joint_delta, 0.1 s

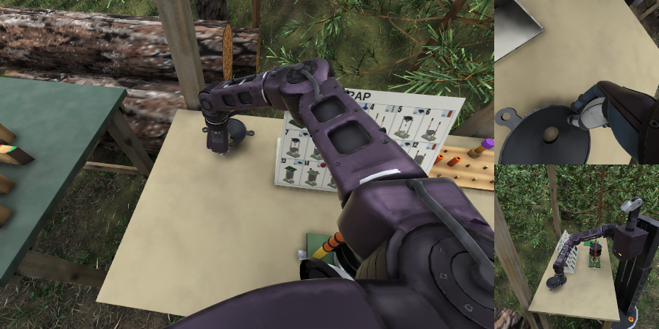R joints 82 20 -117 60 105 -63 -116, 562 -134 49, 46 -23 -86, -76 40 -52, 0, tips 13 32 105, 20 44 106, 6 45 106, -8 34 55, -18 33 50. Torso joints 663. Base. Camera 117 -28 631, 51 -20 -84, -37 -93 0

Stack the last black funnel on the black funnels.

R500500500501500500501500t505533481i495484491m498485490r500500497l500500498 B500500500
